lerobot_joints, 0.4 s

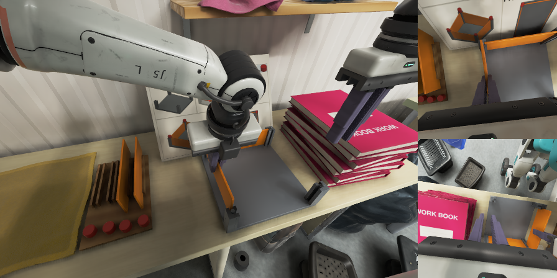R joints 133 75 -103 115 -68 110 -138, 343 -361 203, 0 0 -100, -2 100 0, 20. L joints 123 -10 -111 88 -69 68 92, 415 -110 94, 25 1 -97, 2 -100 0, 5. Torso joints 212. Base. Head -15 42. Camera 151 -22 437, 72 -19 -67, -26 -97 0
{"right_j1.pos": 132.9, "right_j2.pos": 75.3, "right_j3.pos": -103.4, "right_j4.pos": 115.0, "right_j5.pos": -67.7, "right_j6.pos": 110.5, "right_j7.pos": -138.4, "right_grip.pos": 16, "left_j1.pos": 123.2, "left_j2.pos": -10.2, "left_j3.pos": -111.2, "left_j4.pos": 88.2, "left_j5.pos": -69.5, "left_j6.pos": 67.6, "left_j7.pos": 91.7, "left_grip.pos": 4, "t1.pos": 211.7, "forward.pos": 0.0, "left.pos": 0.0, "turn_left.pos": 0.0, "pan.pos": -15.1, "tilt.pos": 42.1}

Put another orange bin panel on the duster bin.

{"right_j1.pos": 132.9, "right_j2.pos": 75.3, "right_j3.pos": -103.4, "right_j4.pos": 115.0, "right_j5.pos": -67.7, "right_j6.pos": 110.5, "right_j7.pos": -138.4, "right_grip.pos": 16, "left_j1.pos": 122.3, "left_j2.pos": -10.6, "left_j3.pos": -112.2, "left_j4.pos": 88.5, "left_j5.pos": -70.4, "left_j6.pos": 66.5, "left_j7.pos": 92.4, "left_grip.pos": 0, "t1.pos": 211.7, "forward.pos": -0.1, "left.pos": -0.1, "turn_left.pos": 0.0, "pan.pos": -15.0, "tilt.pos": 42.0}
